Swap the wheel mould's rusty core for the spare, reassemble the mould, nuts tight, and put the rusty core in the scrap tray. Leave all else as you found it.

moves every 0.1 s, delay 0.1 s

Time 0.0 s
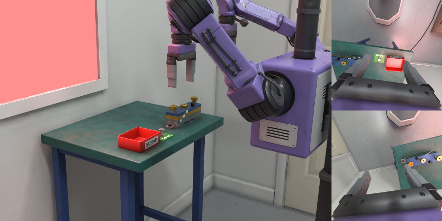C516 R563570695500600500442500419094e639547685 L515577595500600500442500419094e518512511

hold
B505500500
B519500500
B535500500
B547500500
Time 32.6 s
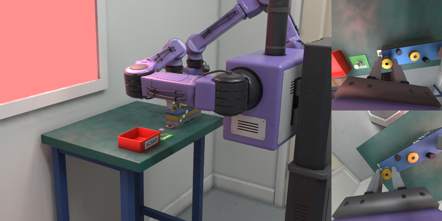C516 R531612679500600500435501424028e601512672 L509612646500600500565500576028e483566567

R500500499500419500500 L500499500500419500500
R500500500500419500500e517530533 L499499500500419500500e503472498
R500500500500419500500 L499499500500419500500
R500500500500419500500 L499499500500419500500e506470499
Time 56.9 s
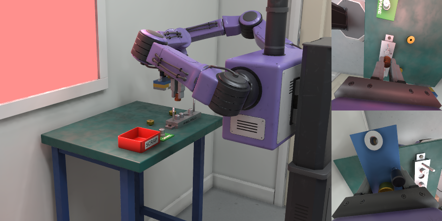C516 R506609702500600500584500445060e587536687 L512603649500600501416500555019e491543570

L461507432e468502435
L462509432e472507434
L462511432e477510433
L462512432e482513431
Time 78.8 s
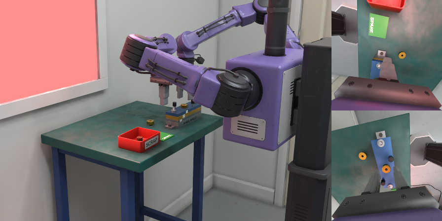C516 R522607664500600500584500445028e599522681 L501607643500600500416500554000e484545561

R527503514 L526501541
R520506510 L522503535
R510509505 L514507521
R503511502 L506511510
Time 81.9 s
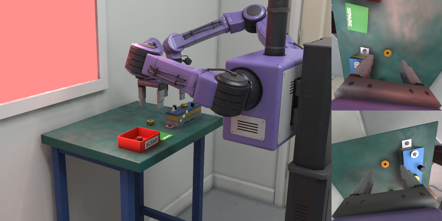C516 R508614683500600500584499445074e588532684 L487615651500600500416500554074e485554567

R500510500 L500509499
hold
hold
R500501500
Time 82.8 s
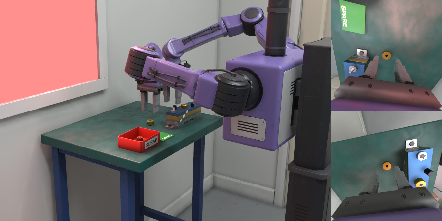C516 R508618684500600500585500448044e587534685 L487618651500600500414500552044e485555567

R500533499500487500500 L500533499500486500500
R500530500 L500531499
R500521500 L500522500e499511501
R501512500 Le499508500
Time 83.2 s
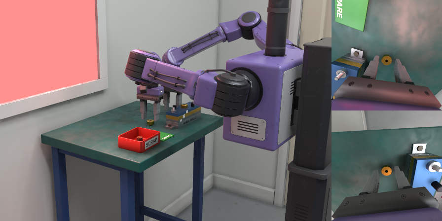C516 R508628683500600500591500459044e585539686 L486628651500600500408500539044e485558568

hold
hold
R500500500
hold
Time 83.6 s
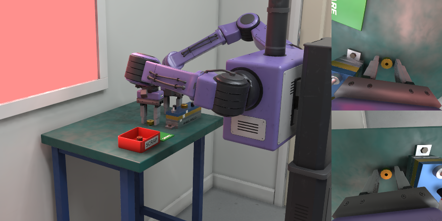C516 R509630683500600500591500459044e584539687 L487630651500600500408500539044e485560568

R500499500500500500460 L500500500500499500460
R500500500500500500460 L500500500500499500460
R500500500500500500471 L500500500500500500464
L500500500500500500500
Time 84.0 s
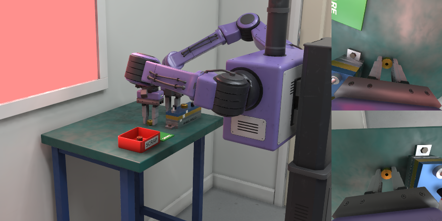C516 R509630683500600500591500459028e584539687 L487630651500600500408500539028e485560568

R500498500 L500499500
R500492500500497500500 L500493500500497500500
R500484500500491500500 L500484500500491500500
R500472500500474500500e510497504 L500471499500475500500
R501461499500456500500e513499506 L501461499500457500500e505471498
R502453499500440500500e516500508 L502453499500441500500e508463497
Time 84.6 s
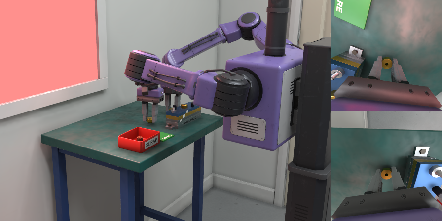C516 R508625683500600500596500473028e587538688 L486625651500600500403500525028e486554568

R504450499500431500500e518501508 L505450499500432500500e512459498
R511455497500427500500e521503510 L512455497500427500500e516456497
R520464495500425500500e527506512 L521463495500425500500e519456497
R533476492500425500500e535510515 L534476492500425499500e521457497
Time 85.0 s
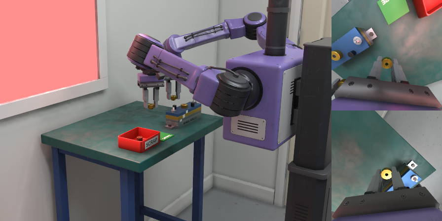C516 R510610683500600500589500546028e594539691 L488610650500600500412500453028e490541567

R542486491500425500500e541514517 L543486490500425499500e524458497
R547494490500428500500e545518517 L548495489500428499500e528460499
R546500489500434500500e542520514 L546500489500434500500e529465500
R535508491500451499500 L535507491500451500500
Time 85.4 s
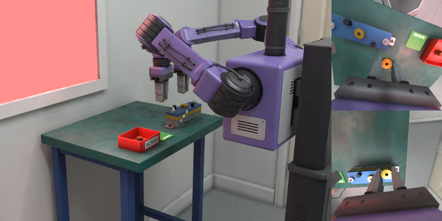C516 R523605680499600500527500596028e607544696 L502605648500600500473500404028e498528567

R523514494500469499500 L522512494500470500500
R510513497 L510512497500486499500
R503508499
hold
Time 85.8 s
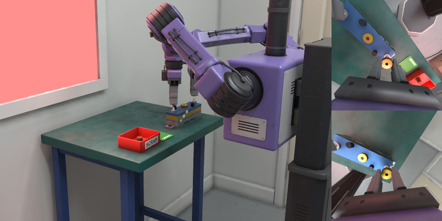C516 R531608679500600500492500600028e612547698 L509608646500600500509500400028e502525567

hold
R501500499500500500500
hold
R500500500
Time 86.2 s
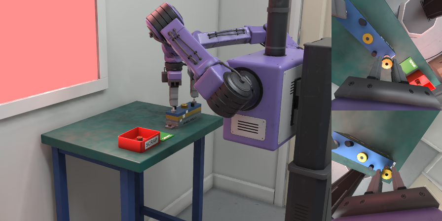C516 R531609679500600500491500600028e612547698 L509609646500600500509500400028e502525567

L500500500
R500502500 L500503500
R500506500 L501506500
R500509500 L500509500
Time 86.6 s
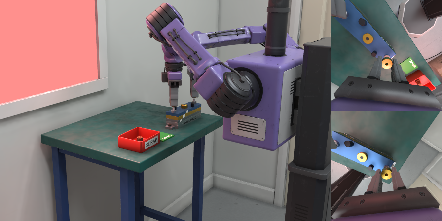C516 R531609679500600500491500600028e612548698 L509609646500600500509500400028e502525568

R500510500 L500509500
L500507500
hold
R500501500
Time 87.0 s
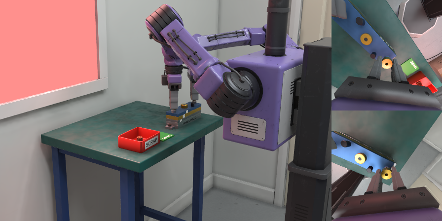C516 R531612679500600500491500600028e612548698 L509612646500600500509500400028e502526568

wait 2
R500501500500525500500 L500501500500524500500e490509498
R500501500500549500500 L500501500500549500500
R500501500501571500500 L500501500500571500500e475524495
R500501500501579500500e499482494 L500501500500579500500
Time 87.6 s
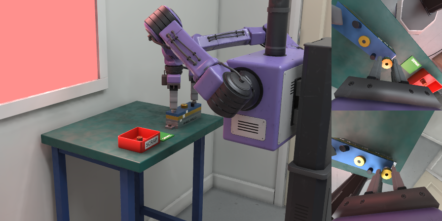C516 R531612679500600500520500598028e612546698 L509612646500600500480500402028e498529568

R500501500501581500500 L500501499500581500500
R500501500501581500500 L500501499500582500500e477531496
R500501500501581500500 L500501499500582500500
R500501500500581500500e496479490 L500501499500582500500e481533498
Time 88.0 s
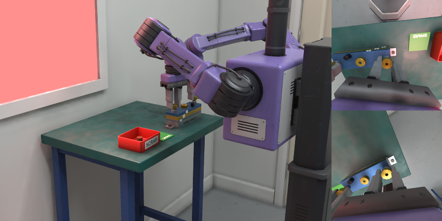C516 R531612679500600500589500546028e611539695 L509612646500600500412500453028e490538566

R500501500500581500500 L500501500500582500500
R500501500500581500500 L500501500500582500500e486533499
R500501500500581500500 L499501500500582500500
R500501500500581500500e493474484 L499501500500581500500e490533500
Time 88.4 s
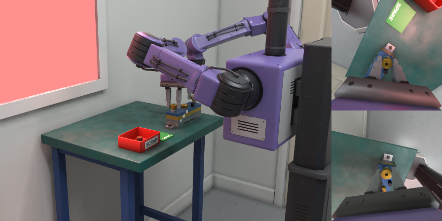C516 R531612679500600500591500460028e610532691 L509612646500600500408500540028e486548566

R500501500500581500500 L499501500500581500500
R500501500500581500500e491474480 L499501500500581500500e493533501
R501501500500581500500 L499501500500582500500
R501501500500581500500 L499501500500582500500e496534501
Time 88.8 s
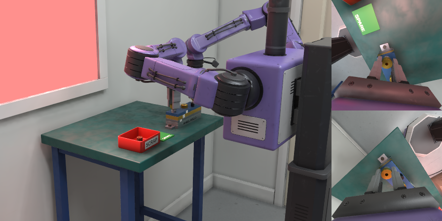C516 R531612679500600500526500403028e607523685 L509612646500600500474500596028e484558566

R501501499500581500500 L499501500500582500500
R500501499500581500500e483473468 L499501500500581500500e500532503
R500501499500581500500 L499501501500581500500
R500501499500577500500 L499501501500577500500e503531504
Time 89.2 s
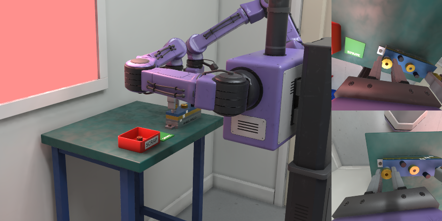C516 R531612679500600500440500420028e602514674 L509612646500600500559500581028e483567567

R500501499500556500500 L499501501500557500500
R500501499500532500500
hold
hold
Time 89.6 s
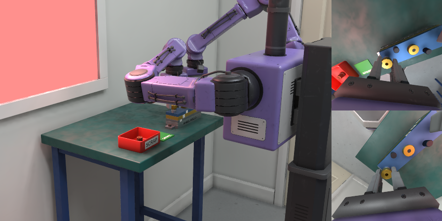C516 R531612679500600501405500467028e599510667 L509612646500600500594500533028e484573568

hold
hold
R500501499500474500510 L500501500500476500510
R500501499500449500500e514515526 L500501500500451500500e497482497
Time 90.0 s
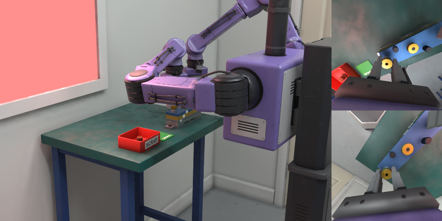C516 R531612679500600501405500469028e599510668 L509612646500600500595500532029e484572568

R500501500500428500500 L500500500500429500500
R500500500500421500500 L501500500500421500500e499472498
R500500501500420500500 L500499500500419500500
R500499500500419500500e516530532 L499500500500419500500e501473497
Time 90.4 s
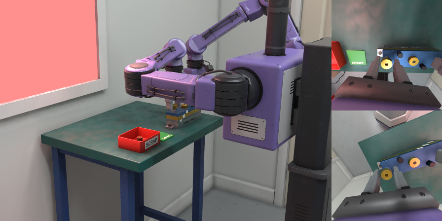C516 R531612679500600500442500419038e603515676 L509612646500600500559500581038e483566567

R500499500500419500500 L499499500500419500500
R500499500500419500500e512531527 L500500500500419500500e504472498
R500500500500419500500 L500499500500419500500
R500500500500420500500 L500500500500419500500e506473498
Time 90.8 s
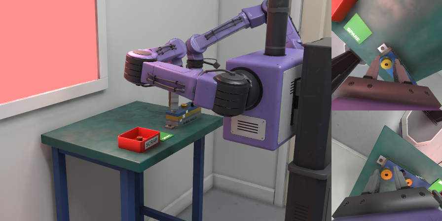C516 R531612679500600500538500407038e608527688 L509612646500600500462500593038e484554566

R500500500500420500500 L500499499500419500500
R500500500500420500500e506527516 L500500500500419500500e510472500
R500500500501419500500 L500499500500419500500
R500500500500419500500 L500500500500419500500e513472501
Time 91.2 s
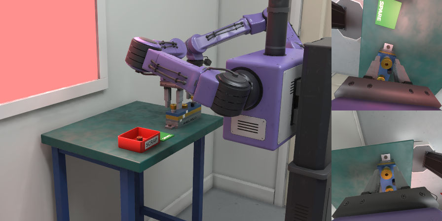C516 R531612679500600500596500471038e610535693 L509612646500600500404500528038e488544566

R500500500500419500500e504524511 L500499500500419500500
R500500500500419500500 L500500499500419500500
R500500500500419500500 L500500499500420500500e519472502
R500499500500419500500 L500499500501419500500
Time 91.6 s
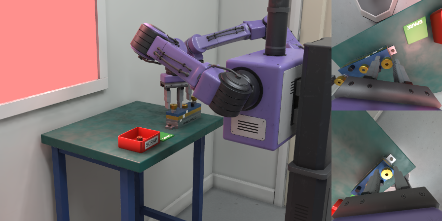C516 R531612679500600500582500557038e611542696 L509612646500600500418500443038e493535567

R500499500500419500500e502521507 L500499500501420500500e522473503
R500500500500423500500 L499500500500423500500
R500500500500444500500 L499500500500444500500
L500500500500468500500
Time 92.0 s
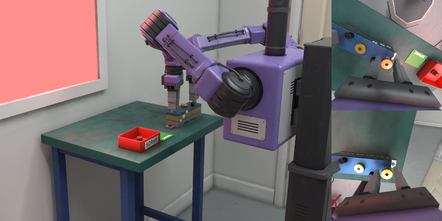C516 R531612679500600500509500600038e612548698 L509612646500600500491500400038e501527568

R500500500 L500499500
R500500500500497500500
hold
hold
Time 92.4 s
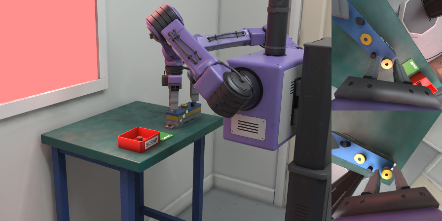C516 R531612679500600500491500600038e612549698 L509612646500600500510500400038e502526569

hold
R500500500500525500462 L500500500500525500462e488510498
R500500499500550500500 L500500500500550500500
R500500500500572500500e500485495 L500501500500571500500e474526495
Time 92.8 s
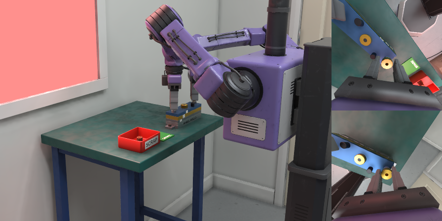C516 R531612679500600500510500600029e612547698 L509612646500600500490500401038e499528568

R500500500500579500500 L500501500500579500500
R500500500500581500500 L500501500500580500500e476530496
R500500500500581500500 L500501500500581500500
R500500500500581500500e498479491 L500501500500581500500e480532498
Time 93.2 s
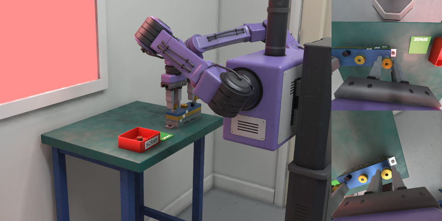C516 R531612679500600500583500556029e611541696 L509612646500600500417500444029e492536567

R500500500500581500500 L500501500500581500500
R500500500500581500500e497479489 L500501500500581500500e484532499
R500500500500581500500 L500501500500581500500
R500500500501581500500e495476486 L500501500500581500500e488532500
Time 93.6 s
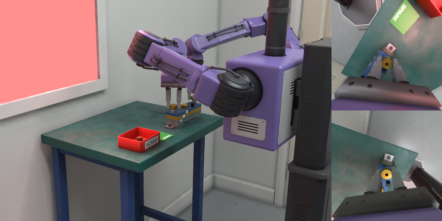C516 R531612679500600500598500481029e610536693 L509612646500600500402500519029e488543566

R500500500501581500500 L500501500500581500500e490532500
R500500500500581500500 L500501500500581500500
R500500500500581500500 L500501500500581500500e494532502
R500500500500581500500 L500501500500581501500
